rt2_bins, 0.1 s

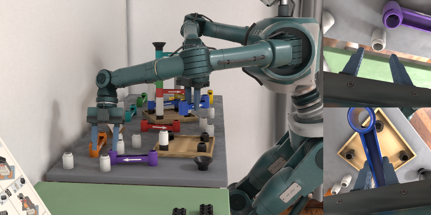R 341 100 151, 0 0 -100, -84 55 0, 23. L 597 355 75, 1 34 -94, -100 1 0, 52. Base. Camera 269 1616 486, 12 -97 -22, -99 -12 -1

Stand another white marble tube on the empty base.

0 121 135 117 129 128 152 254 128 128 128 128 128 128 134 128 128 128
